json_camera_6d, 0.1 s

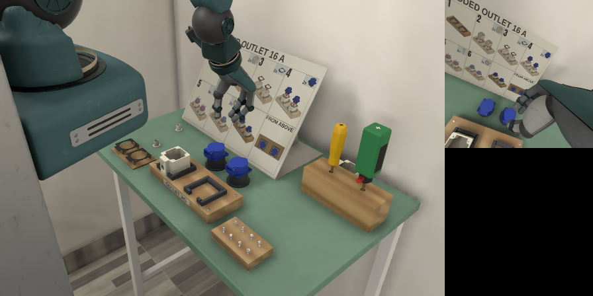R 8 -78 892, -32 77 55, 86 0 51, 23, tips 15 28 124, 21 66 125, 4 66 125. Base. Camera 608, 1 -84 -54
{"arm": {"position": [0.008, -0.078, 0.892], "rotation": [-0.394, -0.638, 0.661, 0.861, -0.005, 0.508], "gripper": 0.023, "thumb": [0.015, 0.028, 0.124], "index": [0.021, 0.066, 0.125], "middle": [0.004, 0.066, 0.125]}, "base": [0.000, 0.000, 0.000]}

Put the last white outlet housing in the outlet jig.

{"arm": {"position": [0.075, -0.088, 0.886], "rotation": [-0.207, -0.653, 0.729, 0.896, 0.172, 0.409], "gripper": 0.023, "thumb": [0.015, 0.028, 0.124], "index": [0.022, 0.066, 0.125], "middle": [0.004, 0.067, 0.126]}, "base": [0.000, 0.000, 0.000]}
